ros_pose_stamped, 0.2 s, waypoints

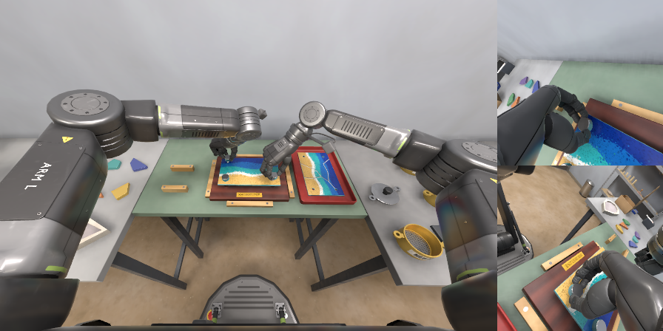R 448 -90 79, 0 1 -100, -36 93 1, 17, tips 15 30 124, 23 61 125, 6 62 125, -10 42 56, -22 41 51. L 535 79 79, 1 0 -100, -59 -81 -1, 17, tips 15 -30 124, 24 -62 125, 6 -62 125, -10 -43 56, -22 -42 51. Base. Head 0 46. Camera 92 -1 526, 66 0 -75, 0 -100 0
right_pose: {position: {x: 0.4480, y: -0.0897, z: 0.0787}, orientation: {x: -0.185, y: 0.983, z: 0.003, w: 0.000}}
right_gripper: {position: 0.0170}
right_thumb: {thumb_x: 0.0154, thumb_y: 0.0298, thumb_z: 0.1241}
right_index: {index_x: 0.0235, index_y: 0.0614, index_z: 0.1252}
right_middle: {middle_x: 0.0059, middle_y: 0.0622, middle_z: 0.1254}
right_ring: {ring_x: -0.0101, ring_y: 0.0424, ring_z: 0.0561}
right_little: {little_x: -0.0219, little_y: 0.0415, little_z: 0.0508}
left_pose: {position: {x: 0.5354, y: 0.0787, z: 0.0791}, orientation: {x: -0.950, y: 0.312, z: -0.004, w: 0.002}}
left_gripper: {position: 0.0172}
left_thumb: {thumb_x: 0.0147, thumb_y: -0.0300, thumb_z: 0.1241}
left_index: {index_x: 0.0244, index_y: -0.0624, index_z: 0.1253}
left_middle: {middle_x: 0.0058, middle_y: -0.0620, middle_z: 0.1250}
left_ring: {ring_x: -0.0101, ring_y: -0.0429, ring_z: 0.0558}
left_little: {little_x: -0.0219, little_y: -0.0415, little_z: 0.0508}
base: {forward: 0.0000, left: 0.0000, turn_left: 0.000}
head: {pan: 0.000, tilt: 0.806}

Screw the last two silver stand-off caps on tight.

right_pose: {position: {x: 0.4478, y: -0.0895, z: 0.0761}, orientation: {x: -0.185, y: 0.983, z: 0.003, w: 0.001}}
right_gripper: {position: 0.0019}
right_thumb: {thumb_x: 0.0172, thumb_y: 0.0462, thumb_z: 0.1192}
right_index: {index_x: 0.0227, index_y: 0.0532, index_z: 0.1232}
right_middle: {middle_x: 0.0059, middle_y: 0.0538, middle_z: 0.1222}
right_ring: {ring_x: -0.0102, ring_y: 0.0426, ring_z: 0.0560}
right_little: {little_x: -0.0215, little_y: 0.0415, little_z: 0.0507}
left_pose: {position: {x: 0.5357, y: 0.0786, z: 0.0773}, orientation: {x: -0.950, y: 0.313, z: -0.003, w: 0.002}}
left_gripper: {position: 0.0023}
left_thumb: {thumb_x: 0.0167, thumb_y: -0.0421, thumb_z: 0.1211}
left_index: {index_x: 0.0225, index_y: -0.0564, index_z: 0.1233}
left_middle: {middle_x: 0.0058, middle_y: -0.0569, middle_z: 0.1230}
left_ring: {ring_x: -0.0107, ring_y: -0.0424, ring_z: 0.0562}
left_little: {little_x: -0.0213, little_y: -0.0410, little_z: 0.0513}
base: {forward: -0.0001, left: -0.0001, turn_left: 0.000}
